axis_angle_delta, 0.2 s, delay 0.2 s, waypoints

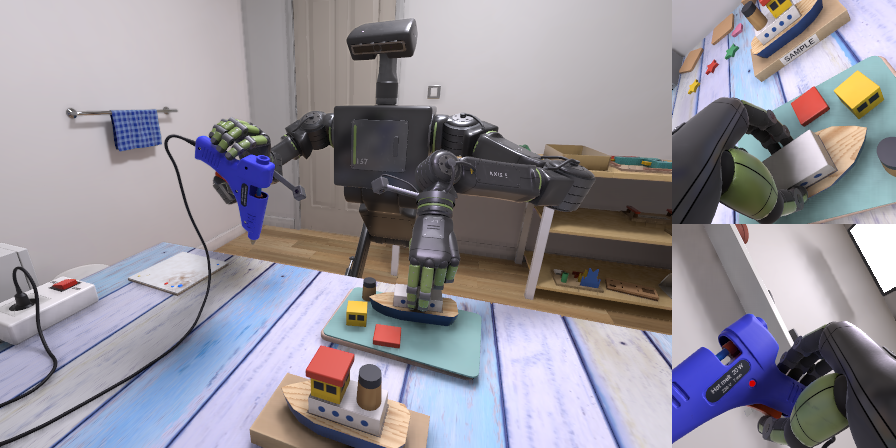R 617 -129 277, 99 -8 -15, 17 55 82, 40, tips 15 14 124, 21 68 125, 4 70 125, -13 72 122, -28 66 109. L 543 184 56, 1 -1 -100, -99 -10 -1, 36, tips 15 -20 124, 24 -71 125, 6 -70 126, -10 -43 56, -22 -42 51. Base. Camera 1061 222 370, -88 -32 -34, -34 94 0

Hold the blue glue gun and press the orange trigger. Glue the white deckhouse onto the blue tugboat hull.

right position: 0.0 0.0 0.1; rotation: 0.92 0.39 -0.04 0.1; gripper: 2.6; thumb: 0.0 1.3 -0.1; index: 0.0 -0.3 0.0; middle: 0.0 -0.3 0.0; ring: 0.0 -0.2 0.0; little: 0.0 0.0 0.0
left position: 0.0 0.0 -0.1; rotation: 0.28 0.96 -0.09 0.2; gripper: 2.1; thumb: 0.1 -1.1 -0.2; index: 0.0 0.5 -0.1; middle: 0.0 0.6 -0.2; ring: 0.0 0.0 0.0; little: 0.1 0.1 0.1
base: 0.0 0.0 0.0
